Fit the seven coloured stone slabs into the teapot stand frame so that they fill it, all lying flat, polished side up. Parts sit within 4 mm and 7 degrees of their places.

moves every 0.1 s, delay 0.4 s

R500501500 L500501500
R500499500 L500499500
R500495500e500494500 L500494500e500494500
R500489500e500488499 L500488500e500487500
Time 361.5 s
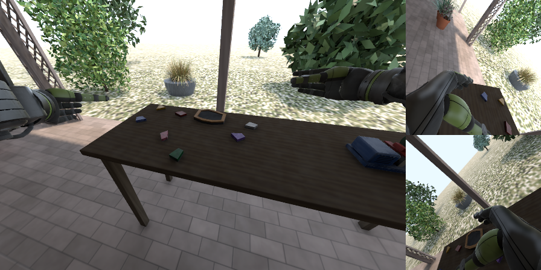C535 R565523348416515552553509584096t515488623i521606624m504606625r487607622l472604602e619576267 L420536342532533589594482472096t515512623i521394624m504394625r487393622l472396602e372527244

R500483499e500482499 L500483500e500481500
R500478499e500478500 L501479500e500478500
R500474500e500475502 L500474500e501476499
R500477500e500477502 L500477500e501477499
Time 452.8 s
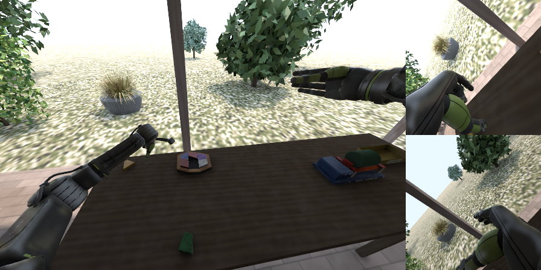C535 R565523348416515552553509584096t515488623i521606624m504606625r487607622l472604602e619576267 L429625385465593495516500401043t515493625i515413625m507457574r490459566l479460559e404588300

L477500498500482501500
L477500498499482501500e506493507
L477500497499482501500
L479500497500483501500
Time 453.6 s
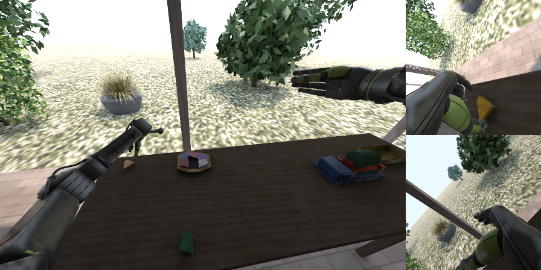C535 R565523348416515552553509584096t515488623i521606624m504606625r487607622l472604602e619576267 L409625383472593475565500424043t515493625i515413625m507457574r490459566l479460559e408585304

L498501499500499500500
hold
hold
L498514497501501500500
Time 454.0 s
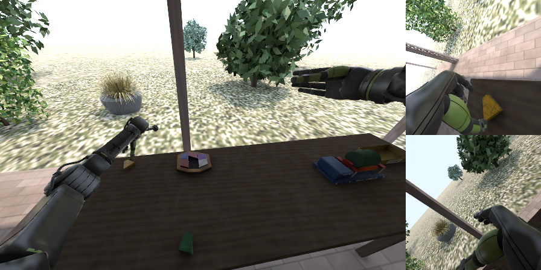C535 R565523348416515552553509584096t515488623i521606624m504606625r487607622l472604602e619576267 L403625383476593471577500437043t515493625i515413625m507457574r490459566l479460559e411583306

L497526494501502500500
L495527492500502500500
L496519494t500499500i500501500
L497513495
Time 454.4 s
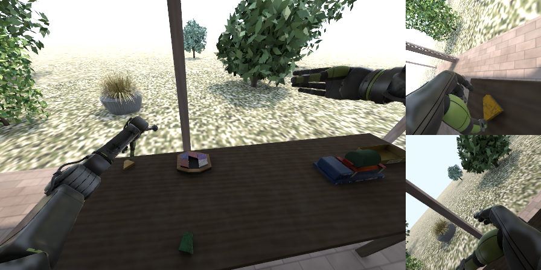C535 R565523348416515552553509584096t515488623i521606624m504606625r487607622l472604602e619576267 L403626383476593471577500437043t515493625i515413625m507457574r490459566l479460559e411583307

L498508497
L498505498
L499502498
hold
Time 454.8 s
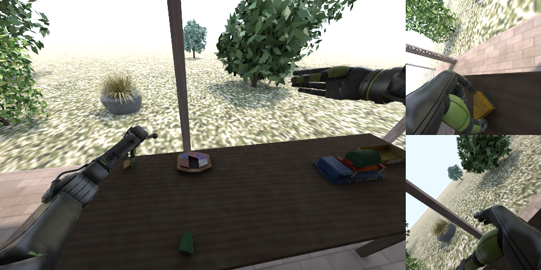C535 R565523348416515552553509584096t515488623i521606624m504606625r487607622l472604602e619576267 L401636380476593471576500435043t515493624i515414625m507457574r490459566l479460559e409589303

hold
Lt500496500i500505500m500500499r500500499
L500501499t500501500i501500500m499500500r500501500
Lt501495500i501505500m500500499r500500499
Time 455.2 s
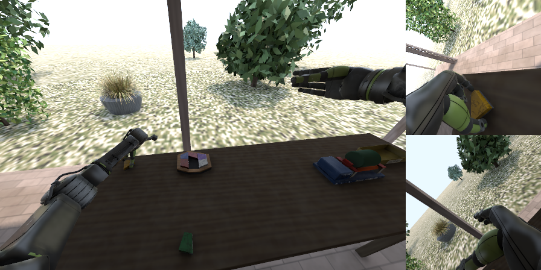C535 R565523348416515552553509584096t515488623i521606624m504606625r487607622l472604602e619576267 L400638379476593472576500435042t515493624i515414625m507457574r490459566l479460559e409589303

Lt500496500i500505500m500500501r500501500
Lt500496500i500505500r499500500
Lt500497500i500505500r500500501
Lt500497500i500505500
Lt500497500i500505500
Lt500499500i500501500
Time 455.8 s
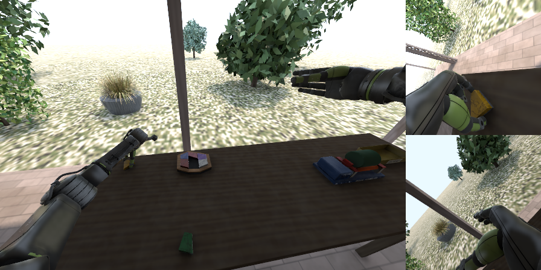C535 R565523348416515552553509584096t515488623i521606624m504606625r487607622l472604602e619576267 L400638379476593471576500435033t515487625i515421626m506457574r490460566l479460559e409589302

Lt500494499i500506499m500500499r500500498l500500499
Lt501488498i501511498m500500497r500500497l500500497
Lt501485498i501514497
Lm500500497r500500497
Lt501485498i502515497m500500497r500500497l501499498
Lt501484498m500500497r500500497l501499498
Li502515498m500500497r500500497l500499498
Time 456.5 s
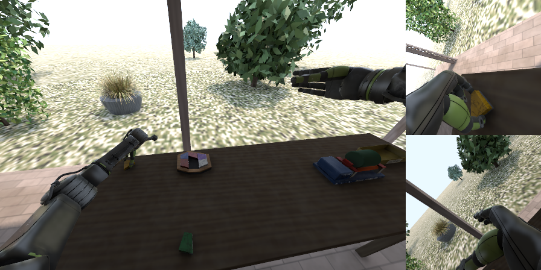C535 R565523348416515552553509584096t515488623i521606624m504606625r487607622l472604602e619576267 L400638379476593471576500435030t515485624i515424625m506457572r490460564l479460557e409589302

L500498499
L500488499m500500497r500500497l500500498
L502477499500502500500
L510471499500507500500m500500497r500499498l500499498
L518471499500513500500e489490497
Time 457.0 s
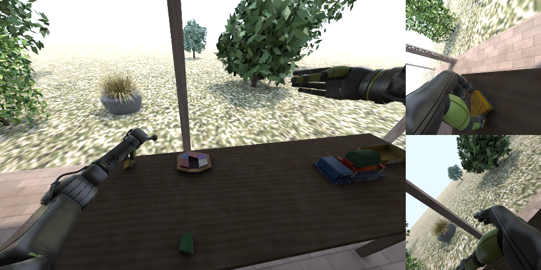C535 R565523348416515552553509584096t515488623i521606624m504606625r487607622l472604602e619576267 L400638379476593471576500435030t515485624i515425625m506457569r490460561l479459555e409589302

L523480500500517500500
L524491500500518500500m500499498r499499499l500500499
L525499499500519500500
L525499499500519500500
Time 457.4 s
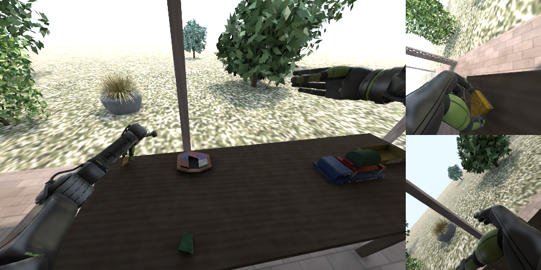C535 R565523348416515552553509584096t515488623i521606624m504606625r487607622l472604602e619576267 L402630379474593473573500431030t515485624i515424626m506457565r490460558l479459553e407587302

L526500499500519500500m500499500r500499499
L526501499500519500500
L525500499500519500500
L525500499500519499500
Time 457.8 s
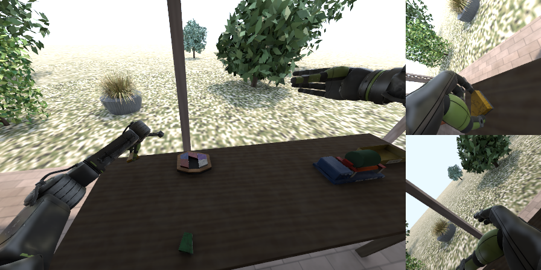C535 R565523348416515552553509584096t515488623i521606624m504606625r487607622l472604602e619576267 L412624380468593481552501415030t515485624i515424626m506456563r490459557l478458551e403586300

L525500499500519499500
L525500499500519500500
L525500499500519500500
L525501499500519500500e497498499
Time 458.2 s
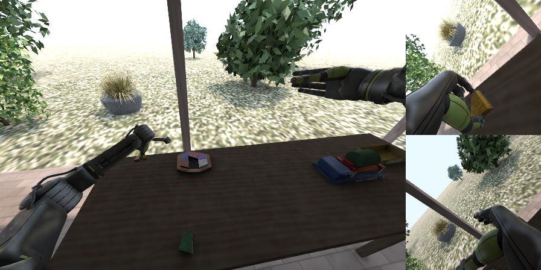C535 R565523348416515552553509584096t515488623i521606624m504606625r487607622l472604602e619576267 L423624380463592491525501403030t515485624i515424626m506455563r490458556l478458551e401588298

L525500499500519499500
L524499499500519499500
L524500499500519500500
L524501498499519500500
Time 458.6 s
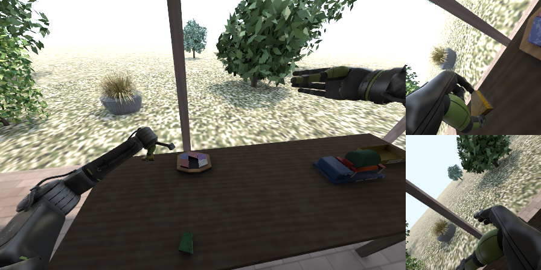C535 R565523348416515552553509584096t515488623i521606624m504606625r487607622l472604602e619576267 L435624380462592502496500400030t515485624i515424626m506455563r490458556l478458551e401588297

L524500499499519499500
L524500499500519499500
L524500499500519500500
L525500499500519500500
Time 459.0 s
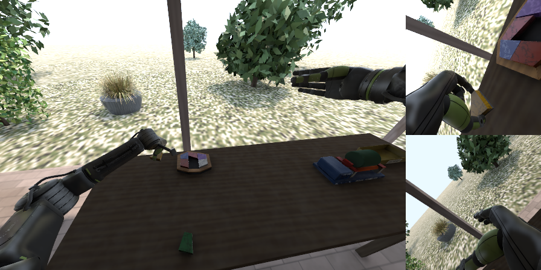C535 R565523348416515552553509584096t515488623i521606624m504606625r487607622l472604602e619576267 L446624380464592513468500405030t515485624i515424626m506455563r490458556l478458551e400588297

L525500499500519499500
L524500499500519499500
L523500500500519500500
L524500499500519500500
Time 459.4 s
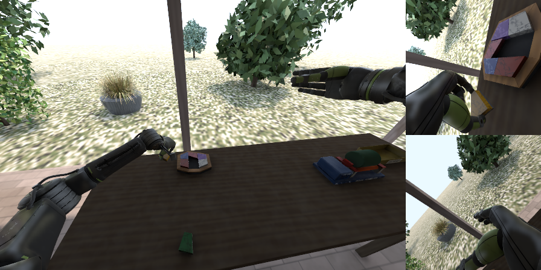C535 R565523348416515552553509584096t515488623i521606624m504606625r487607622l472604602e619576267 L456624380469593522442500418030t515485624i515424626m506455563r490458556l478458551e401588298

L524500499500519499500e508496507
L524499499500519499500e509496507
L524499500500519500500e512497508
L524500499500519500500
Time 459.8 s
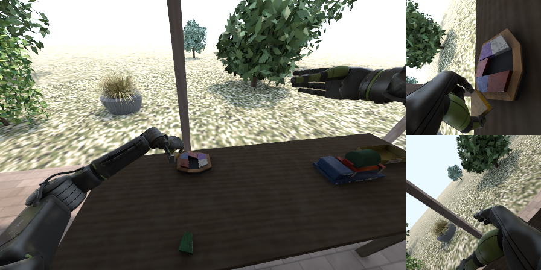C535 R565523348416515552553509584096t515488623i521606624m504606625r487607622l472604602e619576267 L468624380476593530421500438030t515485624i515424626m506455563r490458556l478458551e404587300

L522500499500518499500
L520501499500517499500
L513506500500512500500
L508510500500507500500
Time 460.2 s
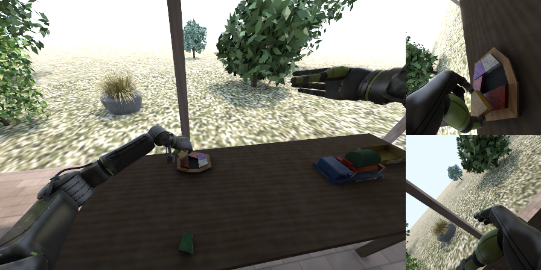C535 R565523348416515552553509584096t515488623i521606624m504606625r487607622l472604602e619576267 L480624381487593535406500467030t515485624i515424626m506455563r490458556l478458551e410586305

L503508499
hold
hold
hold
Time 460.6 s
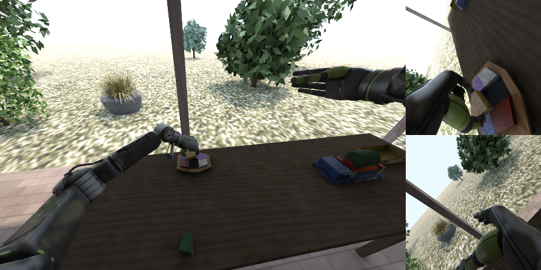C535 R565523348416515552553509584096t515488623i521606624m504606625r487607622l472604602e619576267 L487625381495593537401500486030t515485624i515424626m506455563r490458556l478458551e415586307

hold
L501501498501500498500
L502502496502501496500
L503502495502501495500
L503502496502501495500
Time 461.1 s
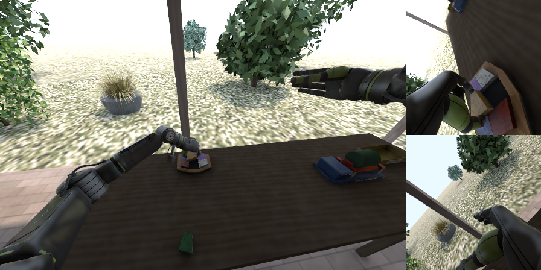C535 R565523348416515552553509584096t515488623i521606624m504606625r487607622l472604602e619576267 L488627381496593537401500489030t515485624i515424626m506455563r490458556l478458551e416587307

L502504497
L500504498
L499503499
L498502500
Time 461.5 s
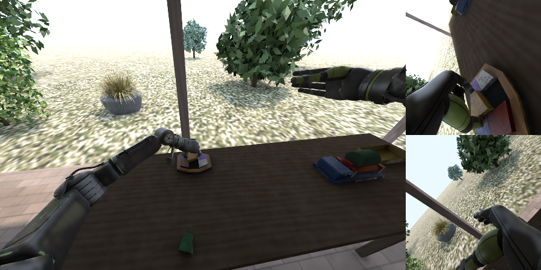C535 R565523348416515552553509584096t515488623i521606624m504606625r487607622l472604602e619576267 L489628380501592539401505489030t515485624i515424626m506455563r490458556l478458551e414589305

L499503500499500504500
L501504500499500507500
L501503502
L501502504500500502500
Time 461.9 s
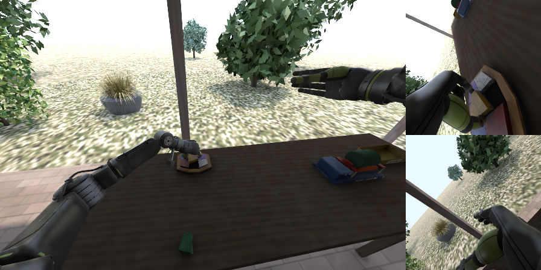C535 R565523348416515552553509584096t515488623i521606624m504606625r487607622l472604602e619576267 L490629379503592540401508490030t515485624i515424626m506455563r490458556l478458551e413591304

hold
hold
hold
L499500499
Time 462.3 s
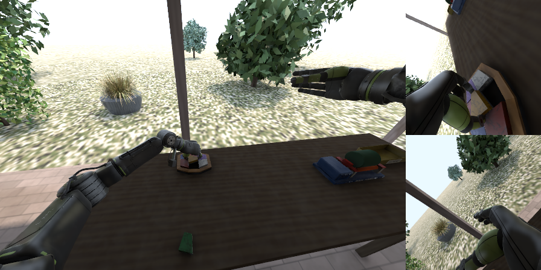C535 R565523348416515552553509584096t515488623i521606624m504606625r487607622l472604602e619576267 L490631380497592539401501490030t515485624i515424626m506455563r490458556l478458551e416590306

Lt500489499i501512498r500499500
Lt500496500i500504500
Lt500501500i500499500r500501500
Lt500503500i500497500r500501500
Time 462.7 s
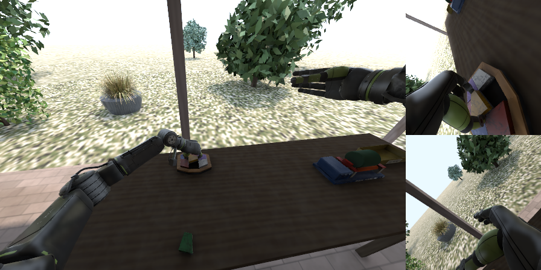C535 R565523348416515552553509584096t515488623i521606624m504606625r487607622l472604602e619576267 L490631381497592539401501490030t515485624i515424626m506455563r490458556l478458551e417589306

Lt500505500i500495500
Li500493500m500501505r500501504l501502502
Lt500501500i500496500m500500506l501502505
Lm500500506r500501507l500501504
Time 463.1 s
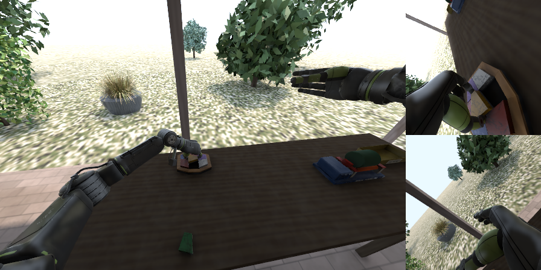C535 R565523348416515552553509584096t515488623i521606624m504606625r487607622l472604602e619576267 L490631381497592539401501490032t515486625i515424626m506455563r490457556l478458551e416589306

Lm500500506l500501503
Lm500501505r500500504l500500502
Lr500500502
Lr500500502l500500502
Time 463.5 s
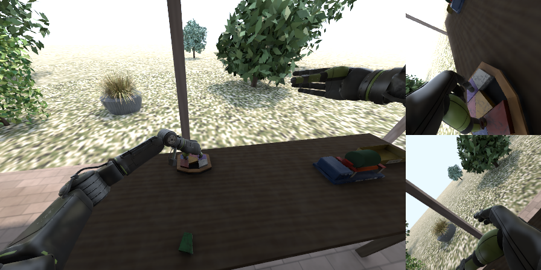C535 R565523348416515552553509584096t515488623i521606624m504606625r487607622l472604602e619576267 L490631381497592539401501490039t515490625i515417626m506455568r490459560l479460554e416589306

Lm500500501
L500498499t500504500i500496500l500500502
L500489499
L499481496500502500500l501500501
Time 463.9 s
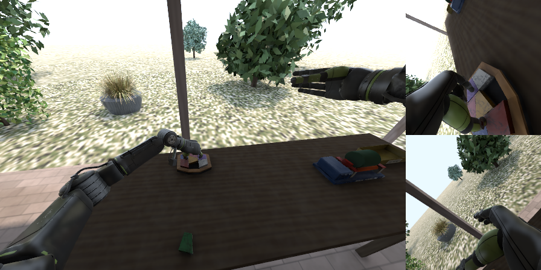C535 R565523348416515552553509584096t515488623i521606624m504606625r487607622l472604602e619576267 L490630381497592539401501490038t515489625i515417626m506456574r490460565l478461558e416589306

L498485486500508500500
L497495476499514500500
L497500471499517500500
L497500470499518500500e486499493
L497501469498519500500
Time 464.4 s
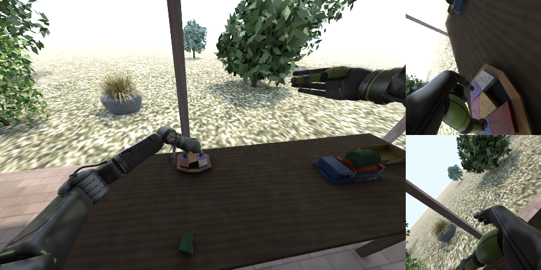C535 R565523348416515552553509584096t515488623i521606624m504606625r487607622l472604602e619576267 L490625379498592539400501493043t515493625i515413626m506456574r490460566l479461559e414587306

L497501469498519500500
L497501468499518500500
L497500468499518500500
L497500469498519500500
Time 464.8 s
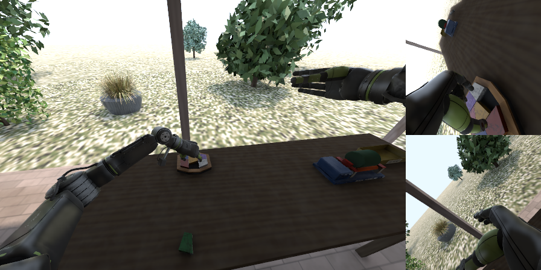C535 R565523348416515552553509584096t515488623i521606624m504606625r487607622l472604602e619576267 L489625369506592538401500515043t515493625i515413626m506456574r490460566l479461559e410588304

L497500469498519501500
L497500469499519501500
L497501469499518501500
L497501469499518501500
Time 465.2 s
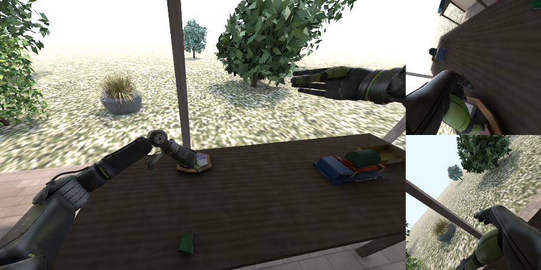C535 R565523348416515552553509584096t515488623i521606624m504606625r487607622l472604602e619576267 L488625353517593533411500545043t515493625i515413626m506456574r490460566l479461559e405589300

L498501470498519501500
L498500470498519501500e498498500
L498500469499519501500e498497500
L497500469499519501500
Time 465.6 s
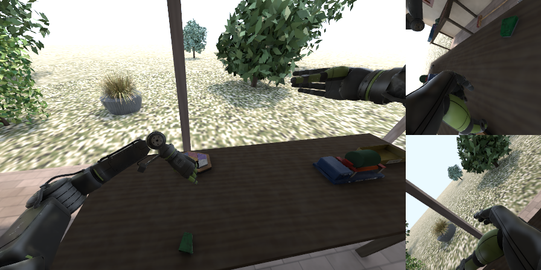C535 R565523348416515552553509584096t515488623i521606624m504606625r487607622l472604602e619576267 L487625340524594526426500568043t515493625i515413626m506456574r490460566l479461559e403589299

L497501469499518501500
L498501470499518501500
L498501470499518501500
L498501470499519501500
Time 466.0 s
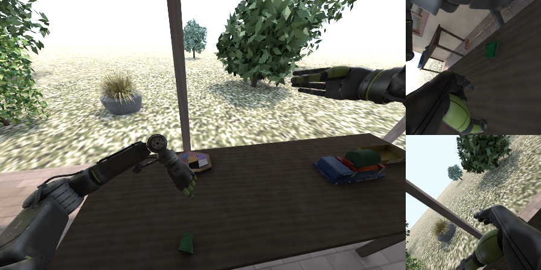C535 R565523348416515552553509584096t515488623i521606624m504606625r487607622l472604602e619576267 L486625326529594517449500586043t515493625i515413626m506456574r490460566l479461559e402589299

L498500469499519501500
L498500470500518501500
L498501470500518501500
L499501471500518501500
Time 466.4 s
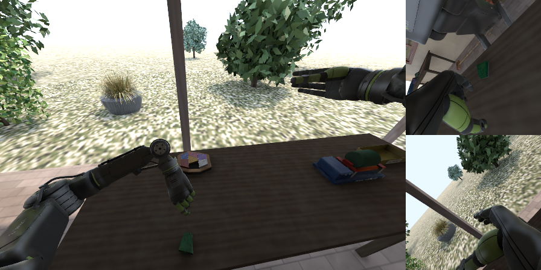C535 R565523348416515552553509584096t515488623i521606624m504606625r487607622l472604602e619576267 L485625315531595509471500596043t515493625i515413626m506456574r490460566l479461559e403589298

L499500474499516501500e506501504
L499500480499512501500e505499504
L499501485500509501500
L499501491
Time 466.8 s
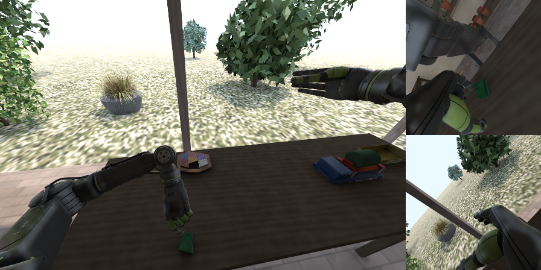C535 R565523348416515552553509584096t515488623i521606624m504606625r487607622l472604602e619576267 L484625299530595500502500600043t515493625i515413626m506456574r490460566l479461559e405591299

hold
hold
hold
L503507498500501500500
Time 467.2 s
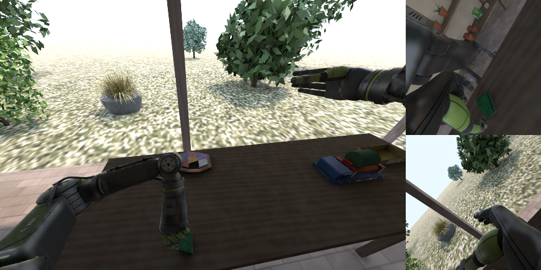C535 R565523348416515552553509584096t515488623i521606624m504606625r487607622l472604602e619576267 L483625292529596495519500598043t515493625i515413626m506456574r490460566l479461559e407591301

L506514497500501499500
L508517496
L507517497
L506517497
L505516498t500499500
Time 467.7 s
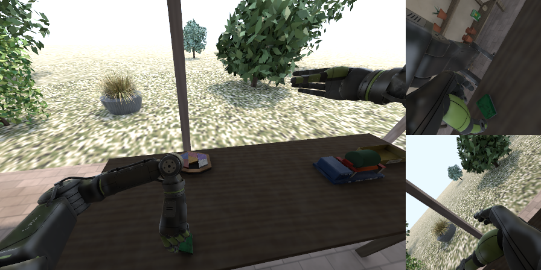C535 R565523348416515552553509584096t515488623i521606624m504606625r487607622l472604602e619576267 L484627291529596494521500598043t515493625i515413626m506456574r490460566l479461559e408593300

L503514498t500495500i500504500m500500499
L502511499t500498500i500502500m499500500
L501506499t500496500i500503500
Lt500501500i500500499m500500501
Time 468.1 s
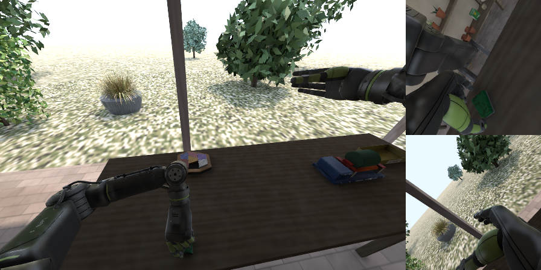C535 R565523348416515552553509584096t515488623i521606624m504606625r487607622l472604602e619576267 L487633290529595494520500598043t515493625i515413626m506456574r490460566l479461559e410595300

hold
Lt500496500i500505500
Lt500496500
L500501500i500506501
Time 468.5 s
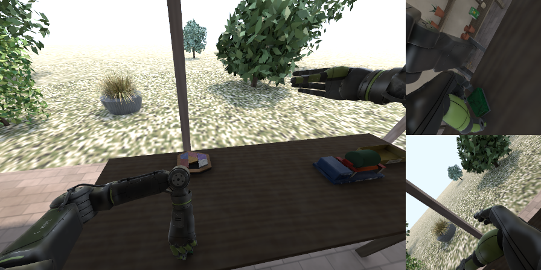C535 R565523348416515552553509584096t515488623i521606624m504606625r487607622l472604602e619576267 L488638289529595494520500598038t515490625i515416626m506456574r490460566l479461559e411598299

Lt500496500i500505500
L500501499500501500500i500505500
Lt500501500i500501500
Lt500495499i500506499m500500499
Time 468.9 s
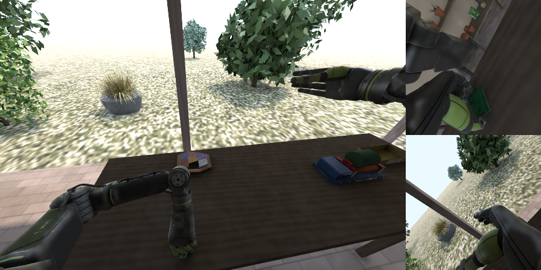C535 R565523348416515552553509584096t515488623i521606624m504606625r487607622l472604602e619576267 L488637289530595494520500598034t515487625i515421625m506456575r490460566l479461559e411598299

Lt501489499i501511498m500500497r500500497l500500498
Lt501485498i501515497
Lm500500497r500500497l501500497
Lt501484498i502515498m500500497r500500497
Lm500500497r500500497l501499498
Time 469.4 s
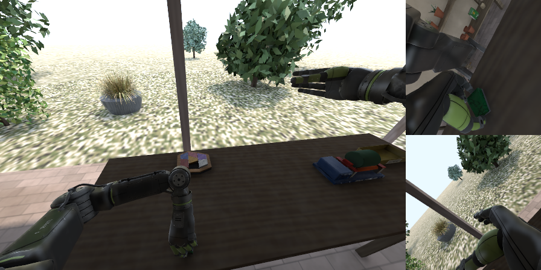C535 R565523348416515552553509584096t515488623i521606624m504606625r487607622l472604602e619576267 L488638289529595494521500598031t515486624i515424625m506456573r490460565l479461559e411598299

Lm500500497r500500497l500500498
L499498500i501515497m500500497r500500497l500500498
L499489500500499500500
L500478502500498500500m500500497r500499497l500499498
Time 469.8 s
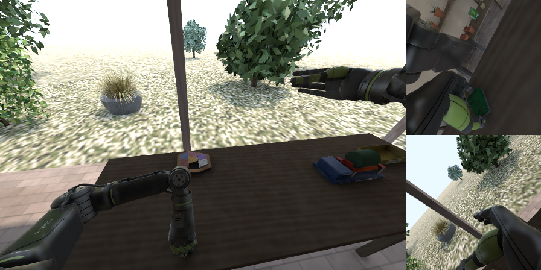C535 R565523348416515552553509584096t515488623i521606624m504606625r487607622l472604602e619576267 L488638289529595494521500598030t515485624i515425626m506456569r490460561l479460556e411598299

L500471509500493500500
L500471518501487500500m500500497l500499498
L499481524501483500500
L499492526500481500500m500499498r499499499l500499499
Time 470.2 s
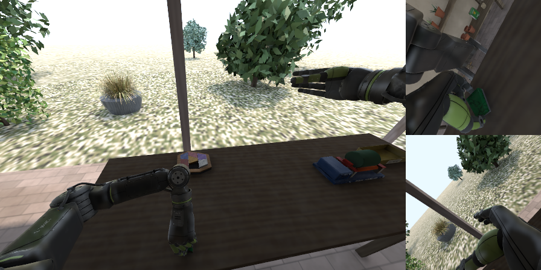C535 R565523348416515552553509584096t515488623i521606624m504606625r487607622l472604602e619576267 L488634290530595494520500598030t515485624i515425625m506456567r491460559l479460554e411597300

L499498527500481500500
L500500527500481500500
L500501527500481500500r500498499e492495498
L500501527501481500500
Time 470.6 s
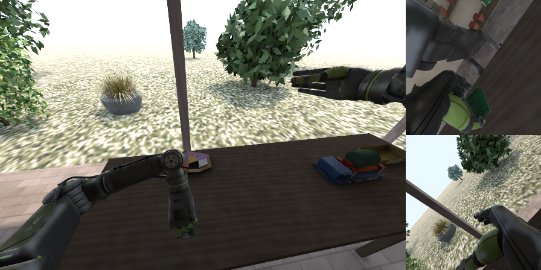C535 R565523348416515552553509584096t515488623i521606624m504606625r487607622l472604602e619576267 L488624299530595501500499600030t515485624i515425625m506456563r491459557l479459552e409592301

L500500526501481500500
L500500526501480500500
L499500527500480500500
L500500527500481500500
